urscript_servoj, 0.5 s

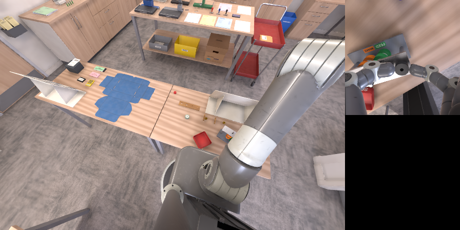R joints 8 39 -31 129 42 29 46, 381 -242 915, -1 0 -100, -69 -73 1, 24, tips 0 -26 157, 30 113 166, 0 22 158, -30 113 166. Torso joints 872. Base. Camera 2 177 1723, 45 15 -88, 31 -95 0
servoj([0.1439, 0.6774, -0.5451, 2.2498, 0.7327, 0.5016, 0.8041])
rq_move(214)
set_thumb([0.000, -0.026, 0.157])
set_index([0.030, 0.113, 0.166])
set_middle([0.000, 0.022, 0.158])
set_ring([-0.030, 0.113, 0.166])
set_torso([0.872])
set_base([0.000, 0.000, 0.0000])

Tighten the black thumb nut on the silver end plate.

servoj([0.0121, 0.7405, -0.6990, 2.2510, 0.8796, 0.6123, 1.3477])
rq_move(250)
set_thumb([0.000, -0.011, 0.151])
set_index([0.030, 0.114, 0.165])
set_middle([0.000, 0.002, 0.148])
set_ring([-0.030, 0.116, 0.164])
set_base([0.000, 0.000, -0.0007])
